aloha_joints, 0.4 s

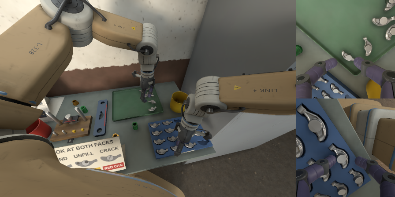R joints 108 -11 -122 88 -50 31 11, 295 -14 859, -25 2 -97, -97 -3 25, 31, tips 0 -24 146, 0 23 146. L joints 115 14 -126 82 -64 27 -29, 456 205 923, -1 0 -100, 100 -10 -1, 27, tips 0 22 146, 0 -21 146. Torso joints 478. Base. Head 25 47. Camera 96 35 1347, 62 28 -73, 42 -91 0
[2.005, 0.244, -2.195, 1.425, -1.114, 0.474, -0.505, 0.21, 0.000, 0.022, 0.146, 0.000, -0.021, 0.146, 1.886, -0.198, -2.137, 1.542, -0.877, 0.540, 0.188, 0.24, 0.000, -0.024, 0.146, 0.000, 0.023, 0.146, 0.478, 0.000, 0.000, 0.000, 0.431, 0.820]

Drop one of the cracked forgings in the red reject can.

[1.813, 0.075, -2.231, 0.958, -1.135, 0.536, -0.274, 0.21, 0.000, 0.022, 0.146, 0.000, -0.022, 0.146, 1.883, -0.198, -2.137, 1.541, -0.876, 0.541, 0.187, 0.25, 0.000, -0.025, 0.147, 0.000, 0.023, 0.146, 0.478, 0.000, 0.000, 0.000, 0.428, 0.819]
